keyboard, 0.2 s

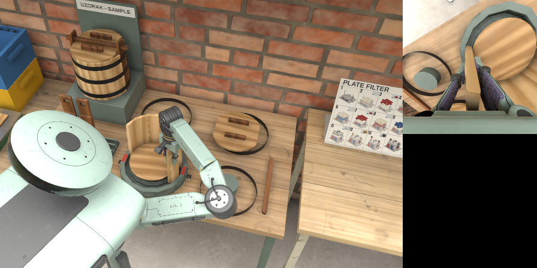R -81 1263 971, -1 100 0, -77 -1 63, 14. Base. Camera 1423, 2 75 66, 100 -3 0

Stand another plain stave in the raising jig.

> f9 z15
